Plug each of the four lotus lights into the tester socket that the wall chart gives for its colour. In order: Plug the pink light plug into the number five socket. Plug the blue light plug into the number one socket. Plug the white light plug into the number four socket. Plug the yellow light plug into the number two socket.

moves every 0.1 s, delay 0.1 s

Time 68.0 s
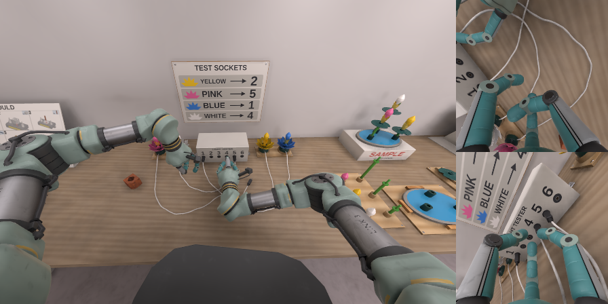C542 R500622373493514599501599486018t500484646i515509647m486508646e570590312 L463619355516599505500505400035t500472602i522488647m479488646e395558313 E505542

R535474465500501500500e539497492 L555500502502517505500
R550484474i499499500 L561501502502519506500
R561492481 L564501502502520507500
R564497484500501500500 L565501502502521507500e567496525
R564498484 L565501502502521506500e569496521
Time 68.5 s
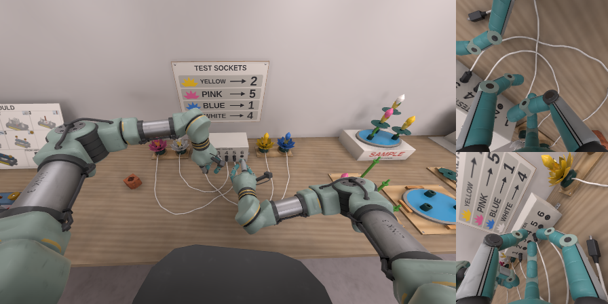C542 R519616362494515599501599486017t500484646i514508647m486509646e589588306 L486620356508600504472506404035t500472602i522488647m479488646e417555325 E505542

R564498484 L565502502502519505500e570498516
R563498484500501500500 L563505502502516504500e568500511
R563497485 L560508502502512503500e568504507
R563498485499501500500 L555512502501508502500e561508502
R562499485499501500500 L549514501501505501500e556512499
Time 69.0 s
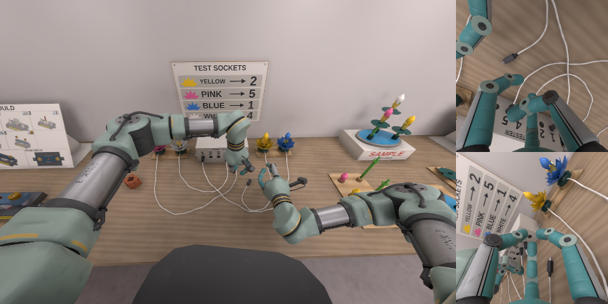C542 R546616356495515599501599485017t500484646i514508647m486509646e612579295 L512623358503600504451505413035t500472602i522488647m479488646e445555330 E505542

R558499486 L538512501
R551498487500501500500 L526508500
R539498490 L512503500
R526498493 L504501499
R513498496 L499499499
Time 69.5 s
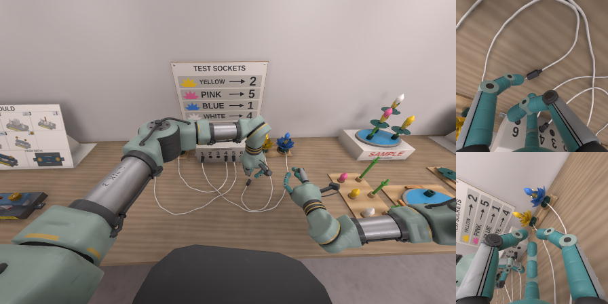C542 R567616351496516599500599484017t500484646i514508647m486509646e627571281 L523627359502600505449505414035t500472602i522488647m479488646e457558330 E505542

hold
hold
hold
hold
hold
hold
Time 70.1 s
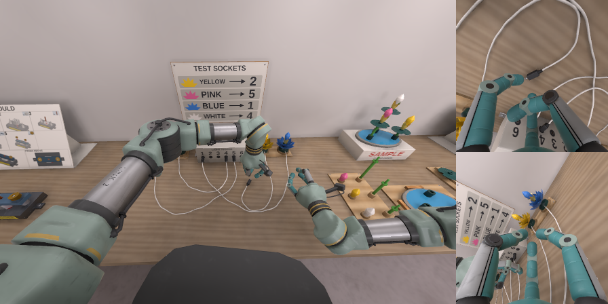C542 R568616351496516599501599484017t500484646i514508647m486509646e628570280 L524627359503600505449505414035t500472602i522488647m479488646e457558330 E505542

R497499499 L497499499
R496499499 L496499499
hold
R498498499
hold
hold
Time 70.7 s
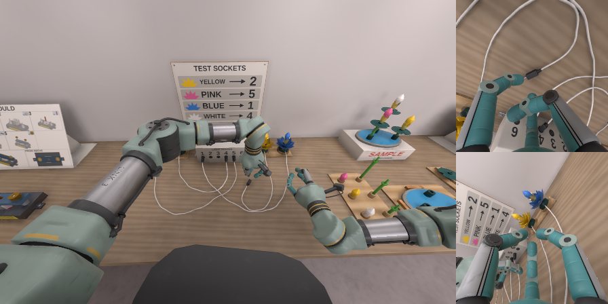C542 R567616351496516599501599484017t500484646i514508647m486509646e628570280 L523627359503600505449505414035t500472602i522488647m479488646e456559330 E505542

hold
L499505499500499500500
L499512500
L499520499500498500500
L500523499
L500521499
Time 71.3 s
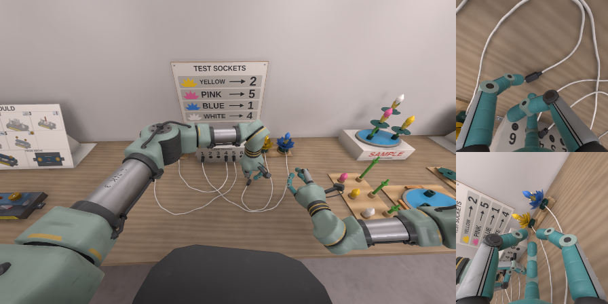C542 R567616351496516599501599484017t500484646i514508647m486509646e628570280 L523633359502600505451505413035t500472602i522488647m479488646e457562329 E505542

L499516499
L499508499
hold
hold
L499499499
hold
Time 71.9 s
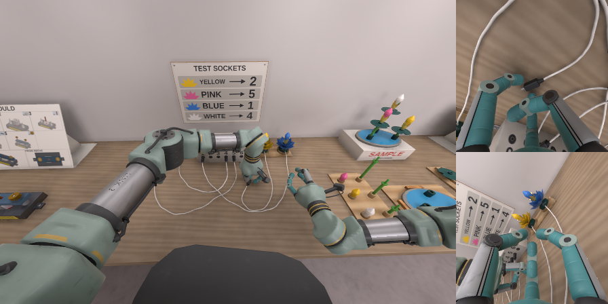C542 R567616351496516599501599484017t500484646i514508647m486509646e628570280 L523637359502600505451505413035t500472602i522488647m479488646e458565329 E505542

Li492504500m510505500
Li490505500
Li490505500m510506500
Li488506497m512507497
Li487507496m513507496
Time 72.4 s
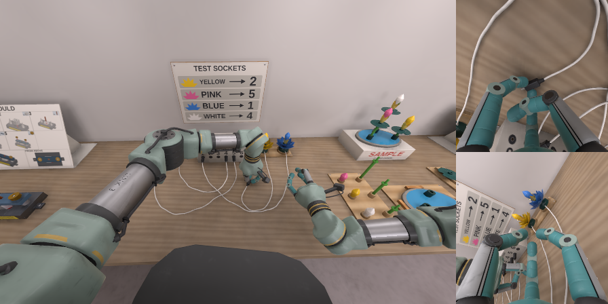C542 R567616351496516599501599484017t500484646i514508647m486509646e628570280 L523637359502600505451505413021t500472602i513494647m488495647e458565329 E505542

Li487506495m514507494
Li485505495m515505494
Li485503494m514503494
hold
Li485502494
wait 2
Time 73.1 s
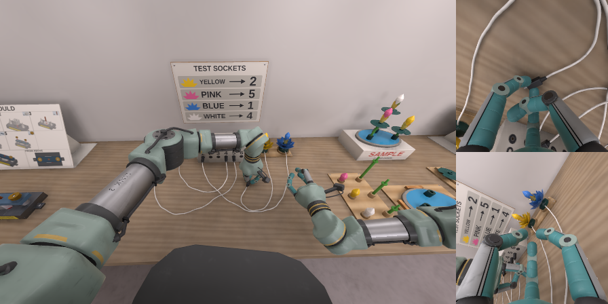C542 R567616351496516599501599484017t500484646i514508647m486509646e628570280 L523637359502600505451505413019t500472602i512497648m488498648e458565329 E505542

Rt500491500i507504500m492504500 L497494499499498498500
Rt500488500i510506500m489506500 L494488499498497495500
Rm491505500 L489479501497494490500
R497498499 L485474502496491485500
R492498499 L480476503495489483500
R483498499 L477482503495489482500
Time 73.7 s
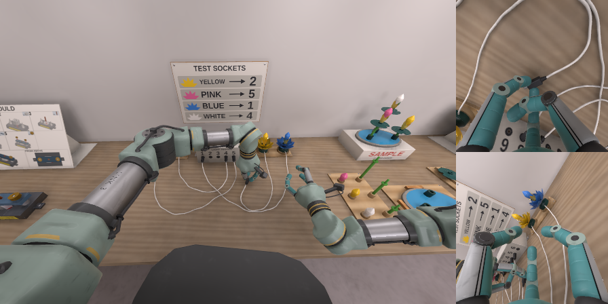C542 R567616351496516599501599484039t500472646i524514647m476514646e628571281 L520631359514599502459507409019t500472602i512497648m488498648e445565329 E505542

R468498499 L475488504495489482500
R453497499 L474492504495489481500e451526489
R440497498 L473494505495489481500
R433496498e450535536 L473496504495489481500
R429496498e443537535 L473495505495489482500
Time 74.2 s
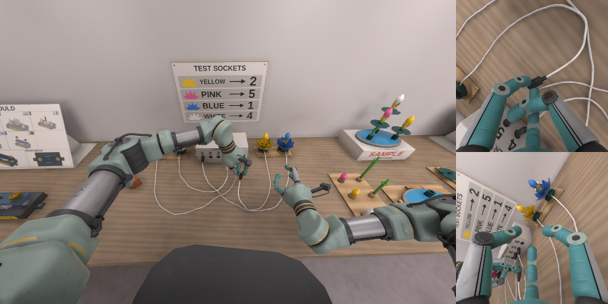C542 R551615351496516599501599484040t500472646i524514647m476514646e616581291 L511626361540592499476509403019t500472602i512497648m488498648e425574325 E505542

R428495498e438537531 L474495504495489482500
R428496498e435537526 L474495504495489482500
R429496498e433534521 L474496503495488481500
R431499499e433529517 L474496503494488481500
R435504501e435524513 L475496503495489482500
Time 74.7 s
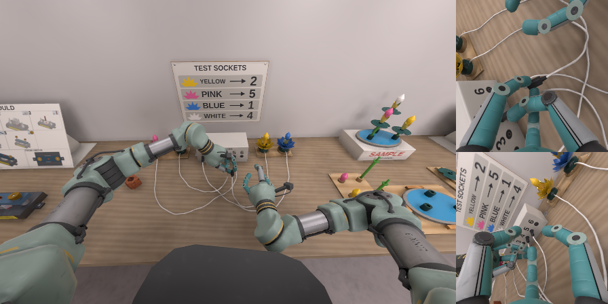C542 R521614350496516599501599484040t500472646i524514647m476514646e589596302 L501624364563578501495506400019t500472602i512497648m488498648e409584316 E505542

R441510504e440518510 L479496503496491485500
R448514506500500500500e447512508 L484497502497493488500
R461515506e460506506 L490498501498495492500
R474512505500500500500 L496498500
R488507502
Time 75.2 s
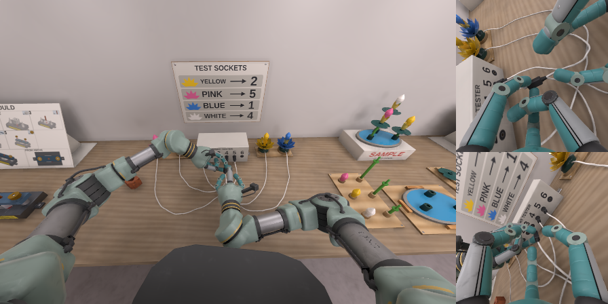C542 R499619353497516599501599484040t500472646i524514647m476514646e569603304 L494623365576565506507500400019t500472602i512497648m488498648e403590309 E505542

hold
hold
hold
hold
hold
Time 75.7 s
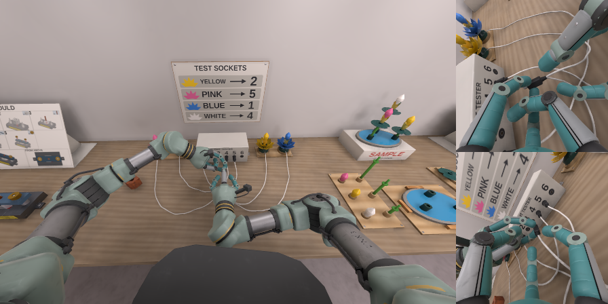C542 R496620353497516599501599484040t500472646i524514647m476514646e567603304 L494623365576564506508500400019t500472602i512497648m488498648e402590309 E505542

hold
L502498499
R503498499 L503499499
hold
hold
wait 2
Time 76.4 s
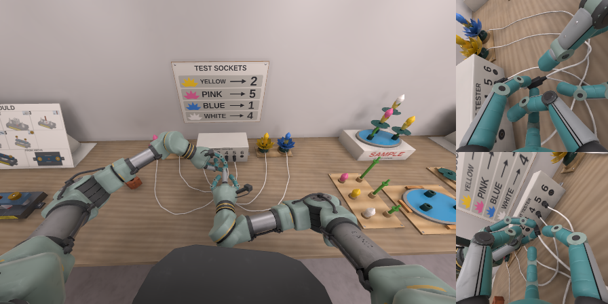C542 R497620353497516599501599484040t500472646i524514647m476514646e567603304 L494623365576564506508500400019t500472602i512497648m488498648e403590309 E505542

R501501501500499500500t500503500i496498500m503498500
R501504503t500504500i495497500m504498500
R502508508499497500500t500504500i495497500m504498500
R502510510499497501500t500504500i495497499m504497500
R502509511499497501500t500504500i495497499m504497500
R502506508499498501500t500504500i495497500m504497500
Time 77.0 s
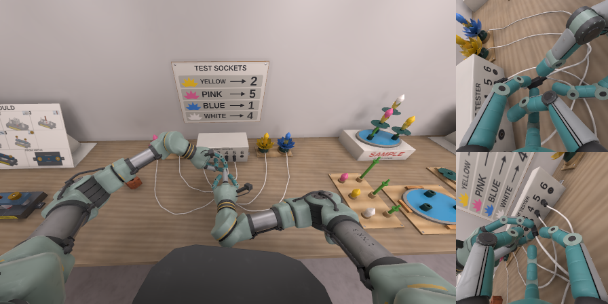C542 R497623356494517598501599483028t500477646i518510647m480511647e569600306 L494623365576564506508500400019t500472602i512497648m488498648e403590309 E505542

Rt500504500i496498500m504498500
R501500501t500504500i496498500m504498500
Rt500504500i496497500m504498500 L501498498
Rt500504500i496498500m504498500
Rt500504500i496498500m505498500
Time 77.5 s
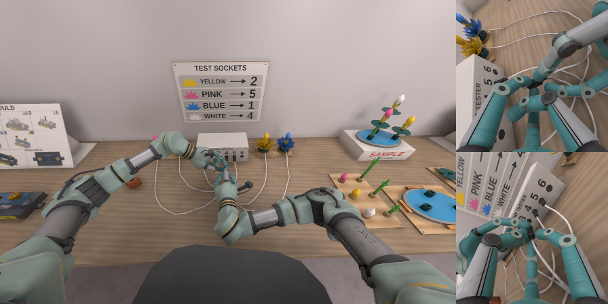C542 R497625358493517598501599483015t500483646i512507647m486508647e569599307 L494623365576564506508500400019t500472602i512497648m488498648e403590309 E505542

Rt500504500m505497500
Rt500502499i496498498m504498498
Rt500504498i493496496m506496496
Rt500506497i492495496m507496496
Rm505497498
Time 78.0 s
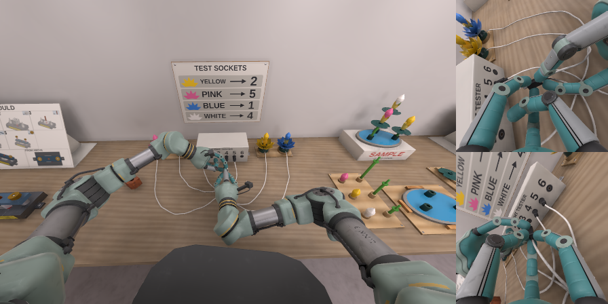C542 R497625358493517598501598483007t500486646i508505646m491505645e569599307 L494623365576564506508500400019t500472602i512497648m488498648e403590309 E505542

Rt500506498m506497497
Li504497500m495496500
Rt500503499i493497496m506497496 Li509496499m491495499
Rt500504499i492496496m508496496 Lt500500499i510497499
Rt500505498i491495495m509495495 Lt500500498i511496499m491495499
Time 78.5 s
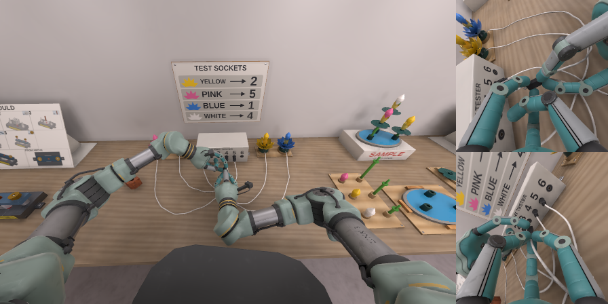C542 R497625358493517598501598483002t500490645i507504646m492504645e569599307 L494623365576564506508500400028t500472602i518494647m482494647e403590309 E505542

Rt500506497i490495494m510495494 Li505495500m495495500
Rt500507496i488494493m511494493 Li501496500m498496501
Rt500508496i487493492m512493493 Lt500500501i499497500m501497500
Rm513492492 Li499498500m501498500
Rt500509495i486492490m514492491 Lt500500502
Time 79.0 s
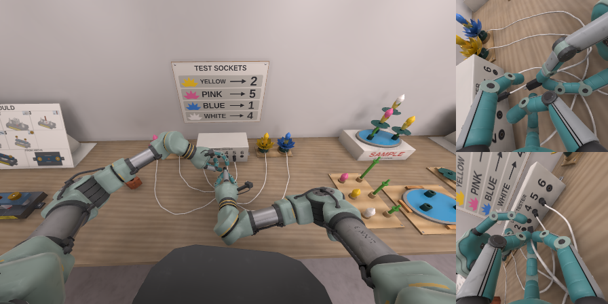C542 R497625358493517598501598483002t500490645i507504646m492505646e569599307 L494623365576564506508500400036t500472602i522488647m478488647e403590309 E505542

Rt500510495i485491490m515491490
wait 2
L496494498
Rm514492491 L490489498
Rt500509495i486492491 L477480496500500502500
R500498499 L466475493500500504500
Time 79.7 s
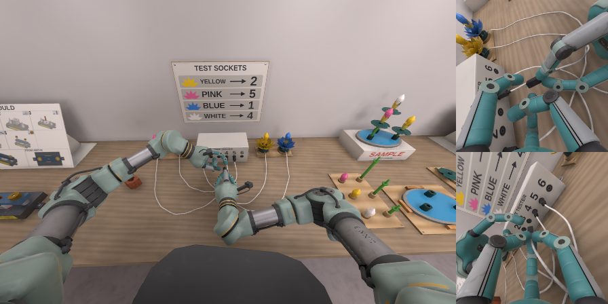C542 R497625358493517598501598483002t500490645i507504646m492505646e569599307 L491621365576564506508500400036t500472602i522488647m478488647e400588308 E505542

R497499502 L455473486500501509500
R493500506 L449475479500501514500
R486502512501500500500 L447480474500501519500
R480504516502501500500 L447484472500500522500
R476504520 L449487471500501523500
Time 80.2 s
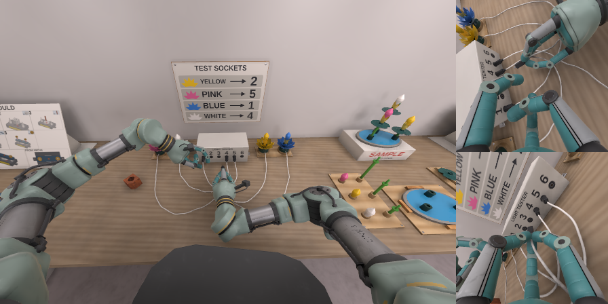C542 R493626362493516598501599484002t500490645i507504646m492505646e565598308 L470612357562578506507502400036t500472602i522488647m478488647e386574302 E505542

R475505521502501500500e467492507 L449488471500501523500
R475504522 L449488471500501523500
R476504520501501500500 L450488471499501523500
R480503516501501500500 L452488472499501522500
R485502511 L456489473500501521500
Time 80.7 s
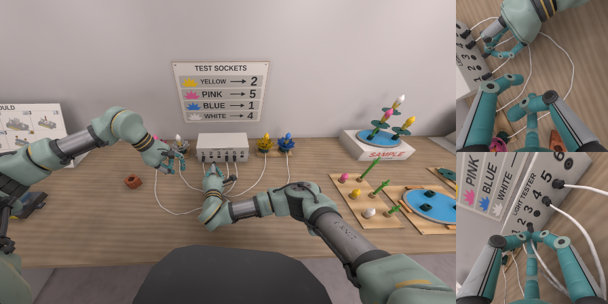C542 R482629371495514599501599486002t500490645i507504646m492505646e552596310 L445608344530595505505504400036t500472602i522488647m478488647e376561295 E505542

R493501506 L465491479500500517500
L476494485500500512500
R500499500 L488496492
hold
hold
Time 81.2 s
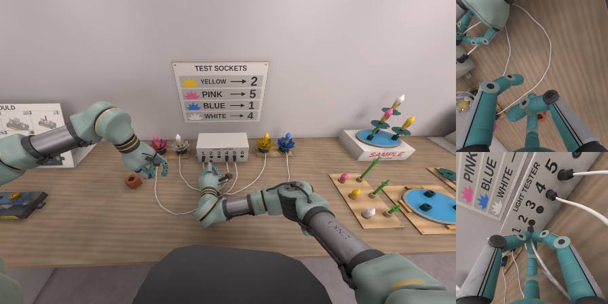C542 R480629373495514599501599486002t500490645i507504646m492505646e549596310 L436606339517598505504505400036t500472603i522488647m478488647e373556292 E505542

R501498499
hold
R501498499
R501500503
R501502508500501500500
R501503513
R500502514
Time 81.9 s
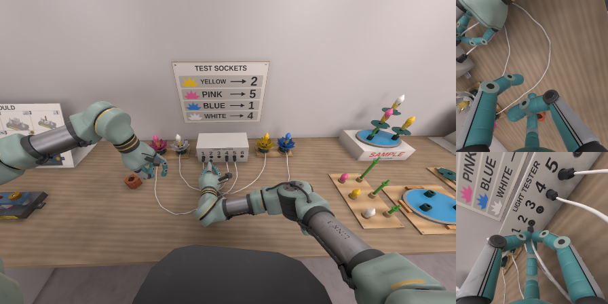C542 R480630375495514599501599486002t500490645i507504646m492505646e548595310 L436606339517598505504505400036t500472602i522488647m478488647e373556292 E505542

R501501513500501500500
R501501511
R501501509
R502501509
R503501511 L501499499
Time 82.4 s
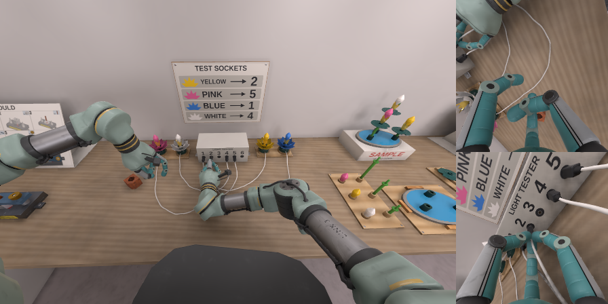C542 R480631380496514599501599486002t500490645i506504646m492505646e546594311 L436606340517598505504505400036t500472602i522488647m478488647e373556292 E505542

R503501513t500510495i485491490m515491490
R504501512
Rt500511495i484490489m516491490
Rt500511495m517490489
Ri483490488
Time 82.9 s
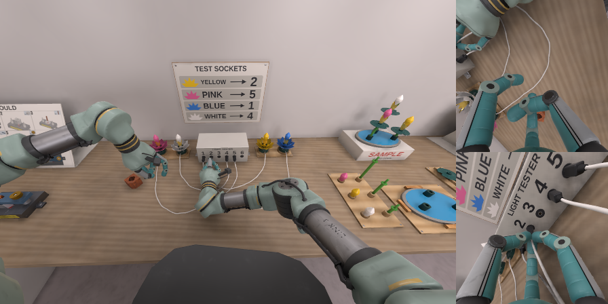C542 R480631382496513599501599487001t500491645i506505646m492505646e545593312 L436606340517598505504505400036t500472602i522488647m478488647e373556293 E505542

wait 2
R503500505i484490489m516490489
R502500502
R502499499
R501499497e499498501
Rt500510495i485490490m515491490
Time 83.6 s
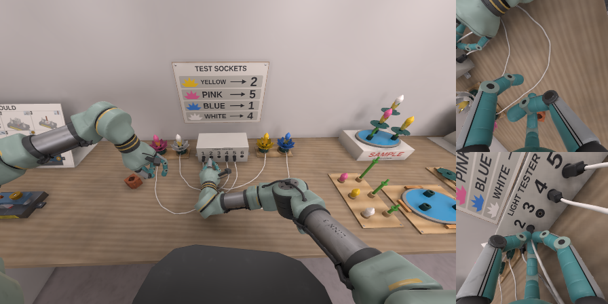C542 R480631381496513599501599487001t500491645i506505646m492505646e545594311 L436606340517598505504504400036t500472602i522488647m478488647e373556292 E505542

R501499497
Rt500509495i486491490m514492491
Rt500509496i487492491
Rt500508496m513492492
Ri488492492m512493492 L501498498t500511520i496502500m504502500
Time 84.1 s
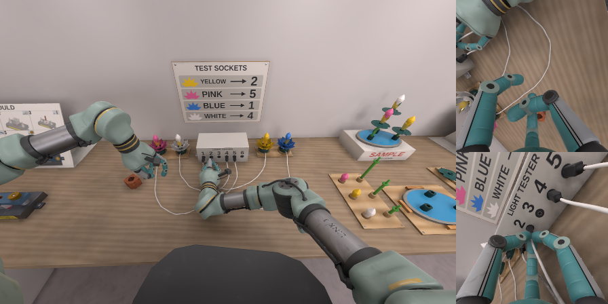C542 R480631380496514599501599486001t500490645i506504646m492505646e545593311 L436606339517598505504505400036t500472603i522488647m478488647e373556291 E505542

Rt500505497i492495494m508495494 L501495496t500546541i503498499m497498499
Rt500498499i501500498m500500498 L501492494t500561539i511493499m489493499
Rt500494501i507504500m495503500 L501489492t500548522i515491500m484491500
R501497497t500493502i508504501m494504501 L501487491t500530506i512493500
R501494494i507504502m493504502 L501486491t500514501
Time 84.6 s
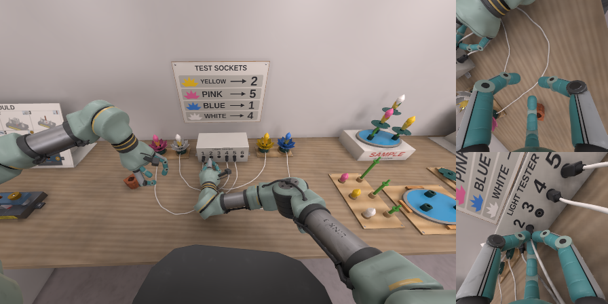C542 R480631380496514599501599486011t500485646i511507646m489506645e546593311 L436603337517598505505505400057t500533646i533481647m467481647e372555291 E505542

R501488490t500498501i503502501m495504502 L501486491
R502479480m496503501 L502487491t500503500m499499500
R503470471 L501489492
R510463463m499500500 L501492494
R520462460m502499500
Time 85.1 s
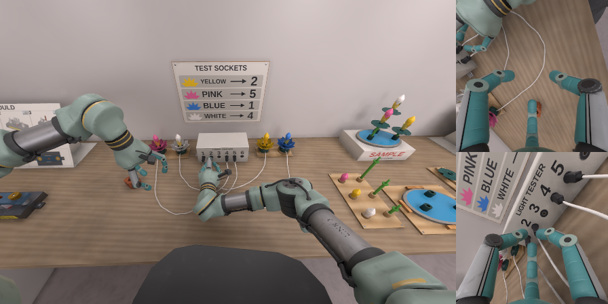C542 R481622372496514599501599486019t500483647i514508647m483510647e551594311 L436599334517598505504505400066t500541646i536479647m464480647e371553289 E505542

R536467464e540504497
R550474470e550501496
R559480477e557497495
R563482479e560496492
R564483480e561493489
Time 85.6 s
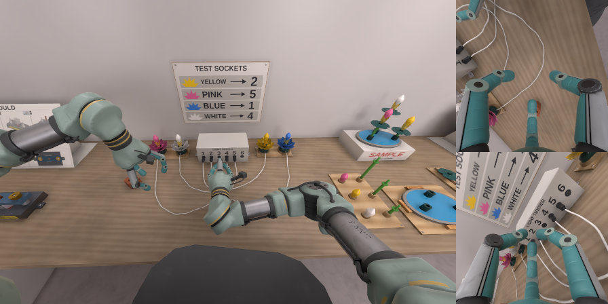C542 R500612359496515599501599485017t500483647i514508647m485509647e572595309 L436599334517598505504505400066t500541646i536479647m464480647e371553290 E505542

R563483480e561490487 L501498499
R559484481e557487485
R554486483e552485485
R542489487
R529493490
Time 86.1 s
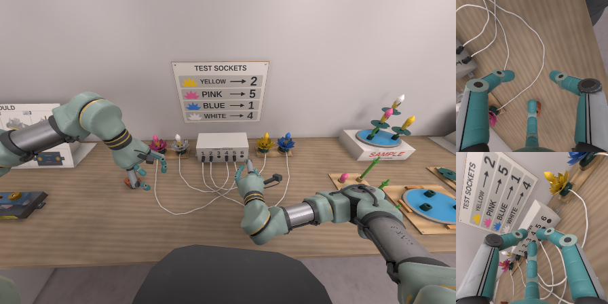C542 R522606353496514599501599486017t500483647i514508647m485509647e595590303 L436598334517598505504505400066t500541646i536479647m464480647e371553290 E505542

R515496494
R506497497
hold
hold
hold
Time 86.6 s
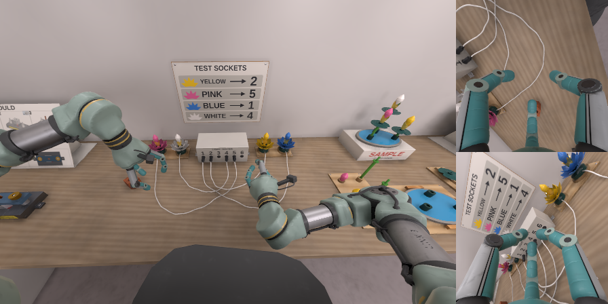C542 R527605351496514599501599486017t500483647i514508647m485509647e599589301 L436598334517598505504504400066t500541646i536479647m464480647e371553290 E505542

Rt500497500i503502500m497501500
Rt500488500i511506500m490506500
Rt500483500i515508500m485508500
hold
hold
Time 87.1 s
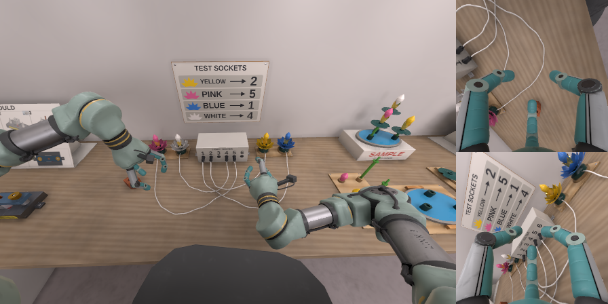C542 R527605351496514599501599486049t500467647i528516647m472516647e599589301 L436598334517598505504505400066t500541646i536479647m464480647e371553290 E505542

Ri503502500
hold
hold
hold
hold
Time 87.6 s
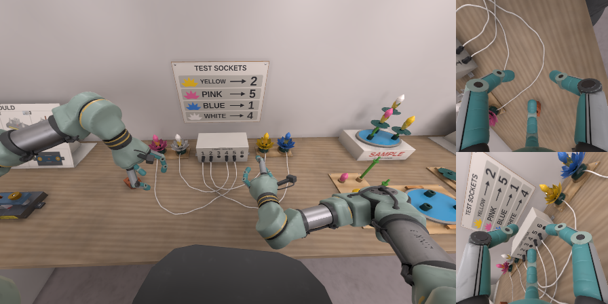C542 R527605351496514599501599486052t500466647i530517647m470517647e599589301 L436598334517598505504505400066t500541646i536479647m464480647e371553290 E505542

hold
hold
hold
